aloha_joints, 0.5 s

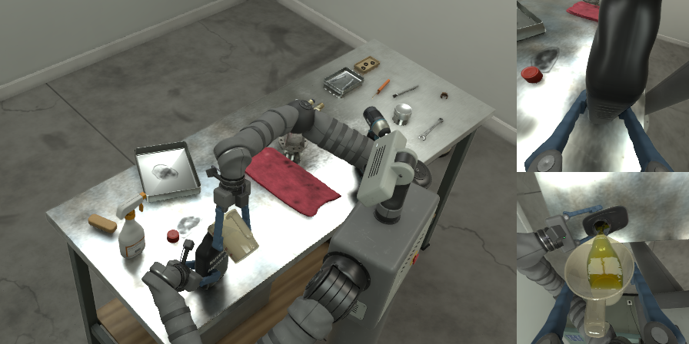R joints 106 -5 -77 84 -102 112 67, 361 191 261, -17 18 -97, -18 -97 -15, 96. L joints 22 50 -15 112 -111 105 -90, 434 200 54, -5 -76 -64, -100 6 0, 53. Camera -200 1141 1599, 33 -63 -70, -84 -53 8
[0.384, 0.876, -0.269, 1.950, -1.938, 1.837, -1.573, 0.43, 1.849, -0.093, -1.346, 1.457, -1.785, 1.957, 1.161, 0.77]

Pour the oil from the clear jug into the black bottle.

[0.383, 0.876, -0.266, 1.950, -1.934, 1.837, -1.574, 0.36, 1.845, -0.095, -1.344, 1.433, -1.769, 1.968, 1.141, 0.69]
